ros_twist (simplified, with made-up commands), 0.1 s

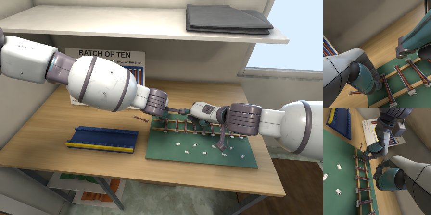R 643 -168 97, 40 -14 -90, 65 74 17, 0, tips 45 96 117, 41 136 150, 7 49 80. L 703 -3 39, 1 0 -100, -100 7 -1, 0, tips 21 -45 153, 25 -67 155, 9 -55 79. Base. Head 0 46. Camera 204 0 629, 70 0 -72, 0 -100 0

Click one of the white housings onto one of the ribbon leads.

right_twist: {linear: {x: 0.000, y: 0.000, z: 0.000}, angular: {x: 0.00, y: 0.00, z: 0.00}}
right_gripper: {position: 0.000}
right_thumb: {thumb_x: 0.000, thumb_y: 0.000, thumb_z: 0.000}
right_index: {index_x: 0.000, index_y: 0.000, index_z: 0.000}
right_middle: {middle_x: 0.000, middle_y: 0.000, middle_z: 0.000}
left_twist: {linear: {x: -0.002, y: 0.000, z: 0.009}, angular: {x: 0.00, y: 0.00, z: 0.00}}
left_gripper: {position: 0.000}
left_thumb: {thumb_x: 0.000, thumb_y: 0.000, thumb_z: 0.000}
left_index: {index_x: 0.000, index_y: 0.000, index_z: 0.000}
left_middle: {middle_x: 0.000, middle_y: 0.000, middle_z: 0.000}
cmd_vel: {linear: {x: 0.000, y: 0.000}, angular: {z: 0.00}}
head: {pan: 0.00, tilt: 0.00}
